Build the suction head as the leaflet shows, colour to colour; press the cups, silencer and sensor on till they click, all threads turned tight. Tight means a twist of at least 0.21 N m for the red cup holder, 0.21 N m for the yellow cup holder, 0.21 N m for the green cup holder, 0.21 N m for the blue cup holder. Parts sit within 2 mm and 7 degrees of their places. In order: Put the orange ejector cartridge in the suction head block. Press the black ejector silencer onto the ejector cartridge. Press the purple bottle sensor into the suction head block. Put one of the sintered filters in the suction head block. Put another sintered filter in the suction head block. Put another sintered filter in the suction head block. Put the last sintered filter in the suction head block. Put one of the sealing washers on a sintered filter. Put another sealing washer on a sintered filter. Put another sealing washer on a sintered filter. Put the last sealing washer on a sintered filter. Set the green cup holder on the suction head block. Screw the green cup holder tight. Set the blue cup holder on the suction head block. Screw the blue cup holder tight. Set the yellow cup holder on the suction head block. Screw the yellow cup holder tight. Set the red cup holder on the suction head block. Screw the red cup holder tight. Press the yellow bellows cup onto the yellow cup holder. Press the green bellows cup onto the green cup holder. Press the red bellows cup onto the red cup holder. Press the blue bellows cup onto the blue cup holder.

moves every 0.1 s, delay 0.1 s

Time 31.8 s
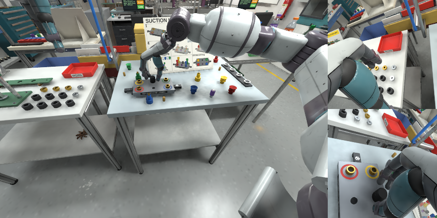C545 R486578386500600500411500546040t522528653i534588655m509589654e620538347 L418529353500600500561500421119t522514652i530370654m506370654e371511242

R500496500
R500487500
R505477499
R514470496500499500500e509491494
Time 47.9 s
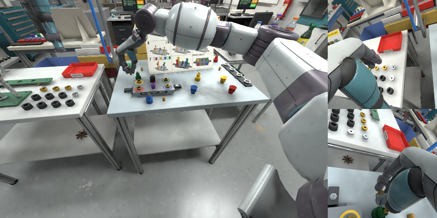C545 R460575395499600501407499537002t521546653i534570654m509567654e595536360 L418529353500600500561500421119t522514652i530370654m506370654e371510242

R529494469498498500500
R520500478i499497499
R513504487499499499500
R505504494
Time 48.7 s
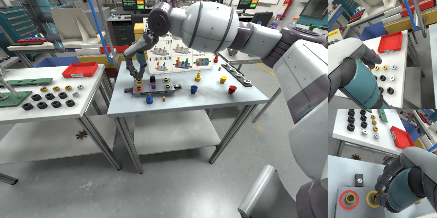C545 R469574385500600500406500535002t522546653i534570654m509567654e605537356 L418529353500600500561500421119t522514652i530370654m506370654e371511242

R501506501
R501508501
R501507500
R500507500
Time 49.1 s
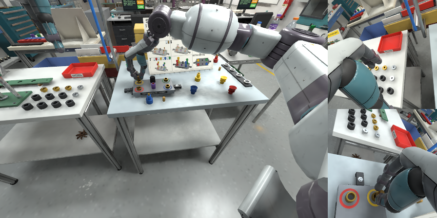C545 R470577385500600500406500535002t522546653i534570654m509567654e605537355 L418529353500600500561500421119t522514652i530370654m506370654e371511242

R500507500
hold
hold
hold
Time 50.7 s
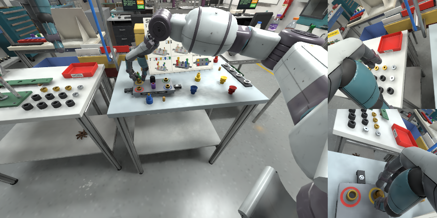C545 R470579385500600500406500535022t521537653i534580655m509580654e606538355 L418529353500600500561500421119t522514652i530370654m506370654e371511242

R500499500
R500493500
R501485499500499500500
R509480492500496500500
R519480483500493500500e518491491
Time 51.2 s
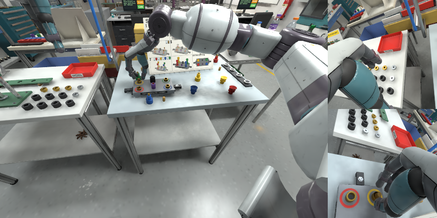C545 R471574384500600500406500533023t521537653i534580655m509580654e606537355 L418529353500600500561500421119t522514652i530370654m506370654e371511242

R531486474500491500500
R537492468500489500500
R541498465499488500500
R540500465499488500500
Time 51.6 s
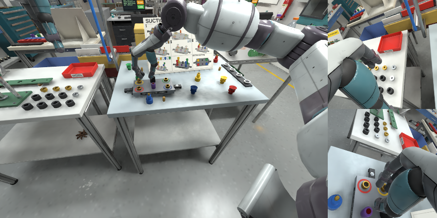C545 R484570372500600501402499520023t521537653i534580655m509580654e620536347 L418529353500600500561500421119t522514652i530370654m506370654e371511242

R540505465499489500500
R538510467499489499500
R531518473499490499500
R521524482499492499500
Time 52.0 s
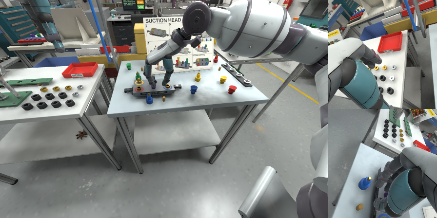C545 R498573360499600501400499505023t521537653i534580655m509580654e634536337 L418529353500600500561500421119t522514652i530370654m506370654e370511242

R511525491498495499500
R504519497
R501511499
R500504499500500500500
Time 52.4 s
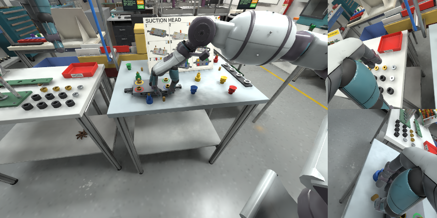C545 R501581357500600500400500501023t521537653i534580655m509580654e637537334 L418529353500600500561500421119t522514652i530370654m506370654e371511242

hold
hold
hold
R500508500
R500515500
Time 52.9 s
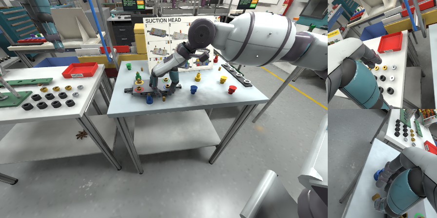C545 R501581357500600500400500501023t521537653i534580655m509580654e637537334 L418529353500600500561500421119t522514652i530370654m506370654e371511242

R500517500
R499511501
R500506500
hold
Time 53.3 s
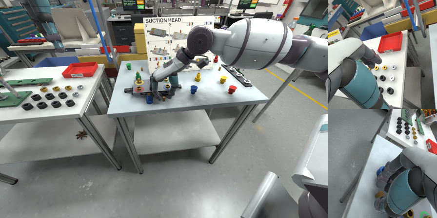C545 R501587357500600500400500501023t521537653i534580655m509580654e637538334 L418529353500600500561500421119t522514652i530370654m506370654e371511242

hold
hold
Rt500503500i500496500m500497500
Rt500505500i500495500m500495500
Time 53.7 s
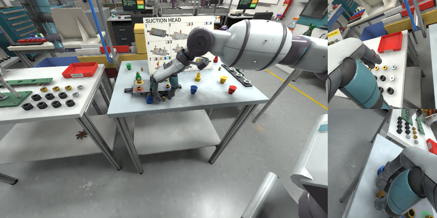C545 R501587357500600500400500501022t521537653i534579655m509579654e637538333 L418529353500600500561500421119t522514652i530370654m506370654e371511242

Ri500494500
Rt500504500i500494500m500495500
Rt500504500i500494500m500495500
Rt500504500i499494500m500495500
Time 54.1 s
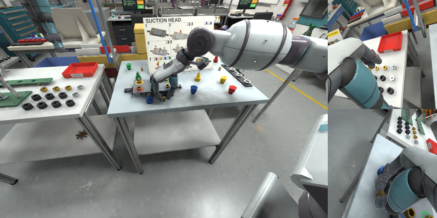C545 R501587357500600500400500501009t521543653i534571655m509573654e637538333 L418529353500600500561500421119t522514652i530370654m506370654e371511242

Rt500504500i499494500m500495500
Rt500504500i500495500m500495500
Rt500501499i500498499m500500499
Rt500505498i499498498m500499498
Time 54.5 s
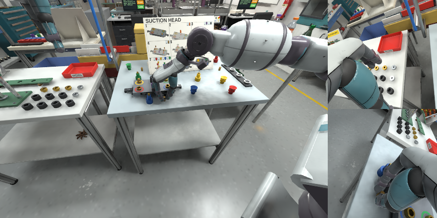C545 R501587357500600500400500501003t521545654i534566655m509569655e637538333 L418529353500600500561500421119t522514652i530370654m506370654e371511242

Ri499499499
hold
R500496500m500498500
R500488500t501504499i500497499
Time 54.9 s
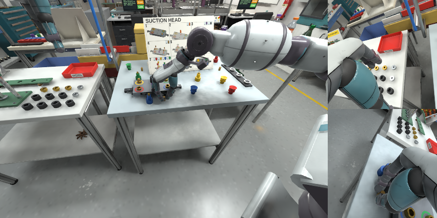C545 R501587357500600500400500501003t521546653i534567655m509570654e637538333 L418529353500600500561500421119t522514652i530370654m506370654e371511242

R500478502500502500500
R500471505500506500500m500497499
R500471513500511500500t500505499
R501477525500516500500
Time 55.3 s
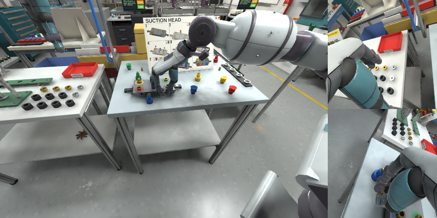C545 R502577359500600500400500508002t522546653i534567655m509570654e637537334 L418529353500600500561500421119t522514652i530370654m506370654e371511242

R503486534500518500500
R503492539500519500500
R504495540500519500500
R503498540500519500500
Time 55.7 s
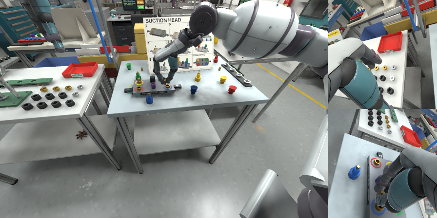C545 R503572374500600499406500533002t522546653i534567655m509570654e635536335 L418529353500600500561500421119t522514652i530370654m506370654e371511242

R503500537501518500500e496497505
R502502533501516500500
R502503525501512500500
R502507516501508500500
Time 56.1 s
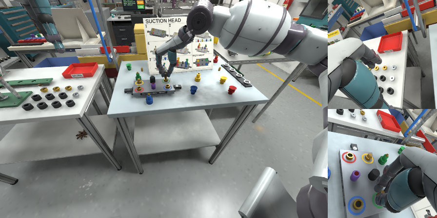C545 R504573387500600499415500553002t522546653i534567655m509570654e633536337 L418529353500600500561500421119t522514652i530370654m506370654e371511242

R501507509
R501504504t501503499
hold
hold
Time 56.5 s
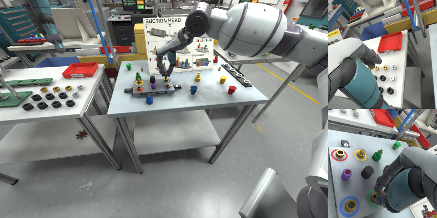C545 R504575389500600500417500556002t522546653i534567655m509570654e633537337 L418529353500600500561500421119t522514652i530370654m506370654e371511242

Ri499498500
hold
R499503500
R499505500
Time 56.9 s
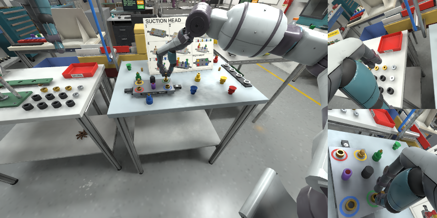C545 R504575389500600500417500556002t522545653i534567655m509569654e633537337 L418529353500600500561500421119t522514652i530370654m506370654e371511242

R500507500t500504499
R500508500
R500508500
R500507500t500505499
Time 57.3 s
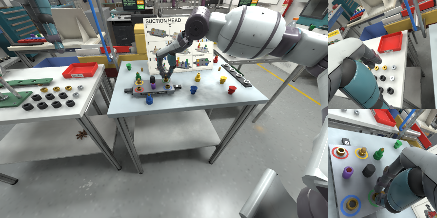C545 R504578389500600500417500556002t522545653i534567655m509569654e633537337 L418529353500600500561500421119t522514652i530370654m506370654e371511242

hold
Ri499497499m500497499
R500500500
Rt500505499
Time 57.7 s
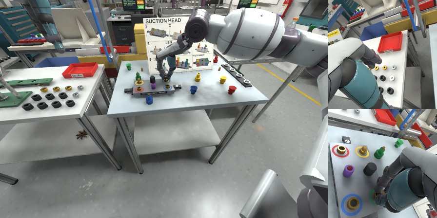C545 R504579389500600500417500556002t522546653i534567655m509569654e633537337 L418529353500600500561500421119t522514652i530370654m506370654e371511242

hold
Rt500503499i500499499m500498499
Rt500500499i501500500m500500499
Rt500499500i500501500m500501500
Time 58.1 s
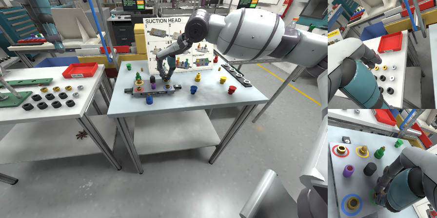C545 R504579389500600500417500556003t522545653i534567655m509570654e633537337 L418529353500600500561500421119t522514652i530370654m506370654e371511242

Rt500499500m500501500
Rt500499500i499502500m500501500
Rt500499500m500502500
Rt500495500i500506500m500506500
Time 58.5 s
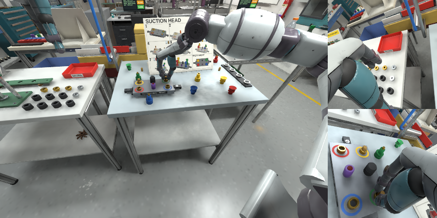C545 R504579389500600500417500556006t521544653i533569655m509571654e633537337 L418529353500600500561500421119t522514652i530370654m506370654e371511242

Rt500492500i500514500m500510500
Ri500511499m500508500
Rt500496500i500506500m500504500
Rt500499500
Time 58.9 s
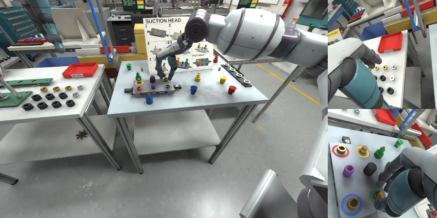C545 R504579389500600500417500556024t521536653i533580655m509580654e633537337 L418529353500600500561500421119t522514652i530370654m506370654e371511242

Rm500499500
R500496500
R500488500
R494482505500502500500
R484481513500505500500
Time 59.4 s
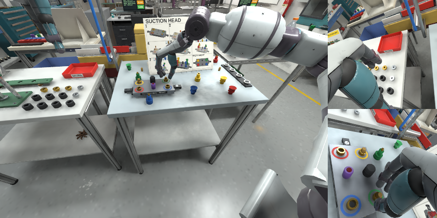C545 R503575390500600500417500556023t521536653i533580655m509580654e632537338 L418529353500600500561500421119t522514652i530370654m506370654e370511242

R471486522500507500500e470497524
R462495529500508499500e461497529
R457501532501509499500e456499530
R456504533501509500500e452502529
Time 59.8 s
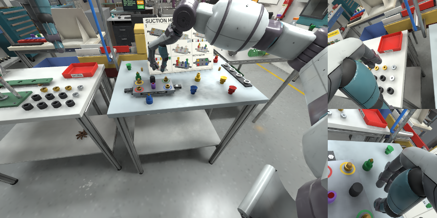C545 R490571400500600499424501565023t521536653i533580655m509580654e618536348 L418529353500600500562500421119t522514652i530370654m506370654e371510242

R456504534501509500500e453501526
R456504534501509500500e451499524
R458506536501509500500e452500521
R462507539501509500500e453501518
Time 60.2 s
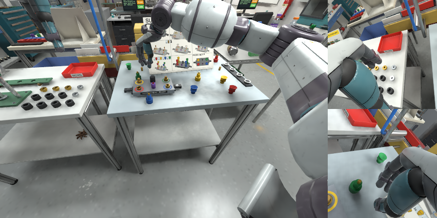C545 R473573414500600499432501574023t521536653i533580655m509580654e598535358 L418528353500600500561500421119t522514652i530370654m506370654e371510242

R473511540501509500500e462503513
R487513538502508500500e475504508
R498515530502506501500e487505504
R502515518502504501500
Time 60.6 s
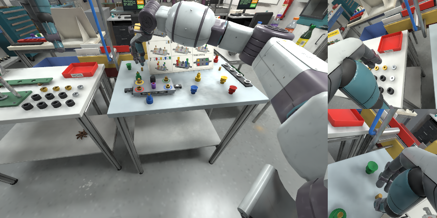C545 R466578428500600499441501581023t521536653i533580655m509580654e587537362 L418529353500600500561500421119t522514652i530370654m506370654e371510242

R502511508
R502508502
hold
hold
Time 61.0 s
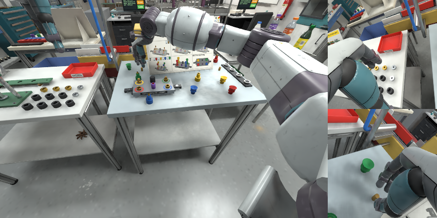C545 R466581431500600500442500582023t521536653i533580655m509580654e587538362 L418529353500600500561500421119t522514652i530370654m506370654e371511242

hold
R500507500
R499515500
R499517500
R500513500
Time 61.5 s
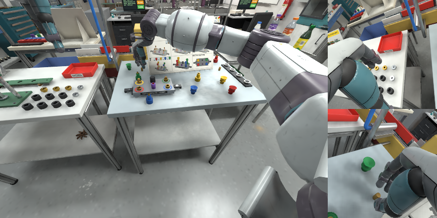C545 R466585431500600500442500582023t521536653i533580655m509580654e587540363 L418529353500600500561500421119t522514652i530370654m506370654e371511242

hold
R501502500
hold
hold
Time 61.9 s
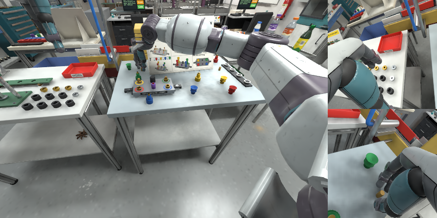C545 R466587431500600500442500582023t521536653i533580655m509580654e587541362 L418529353500600500561500421119t522514652i530370654m506370654e371511242

hold
Rt500504500i500495500m500497500
Rt500505500i500494500m500495500
Rt500505500i500493499
Rt500505500i500493499m500495500
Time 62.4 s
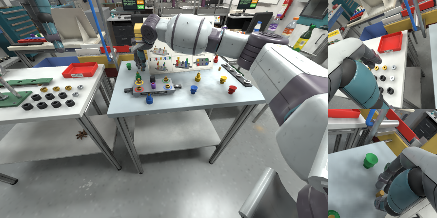C545 R466587431500600500442500582014t522540653i533574655m509575654e587541362 L418529353500600500561500421119t522514652i530370654m506370654e371511242

Rt500504500i500494500m500495500
Rt500504500m500495500
Rt500505500i500495500m500495500
Rt499500500i500497500m500495500
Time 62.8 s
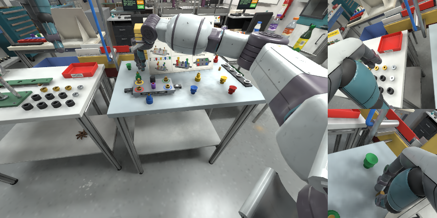C545 R466587431500600500442500582005t522544654i534569655m509570655e587541362 L418529353500600500561500421119t522514652i530370654m506370654e371511242

Rt500502499i500498499m500499499
Rt500506498i499498499m499498499
R500496500m499499499
R500487500
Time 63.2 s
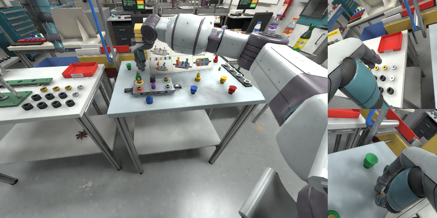C545 R466587431500600500442500582003t521545653i533568655m509569655e587541362 L418529353500600500561500421119t522514652i530370654m506370654e371511242

R500476496500498500500i500497499m500497499
R500467488500493500500e505486499
R502467474500488499500
R504474458500484499500t501505498m500497498
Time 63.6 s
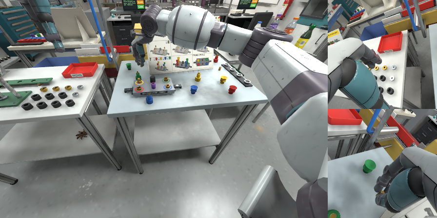C545 R467575426500600501435499576002t521546653i534567655m509569655e589536362 L418529353500600500561500421119t522514652i530370654m506370654e371510242

R504486445499481500500t501506498
R505492440499479500500
R505495439499479500500e523498491
R505495439499480500500
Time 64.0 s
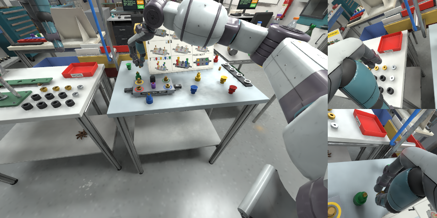C545 R468571403500600501417499556002t522546653i534567655m509569654e599536358 L418529353500600500561500421119t522514652i530370654m506370654e371510242

R505495439498480500500
R505496439498479500500
R504499444498480500500
R504505452498483500500e510501495
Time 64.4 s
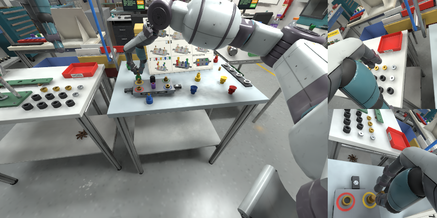C545 R470569380500600502405499532002t522546653i534567655m509569654e606537355 L418529353500600500561500421119t522514652i530370654m506370654e371511242

R503510465498488500500e508500496
R502514479498493500500
R501512490
R500508496499499500500
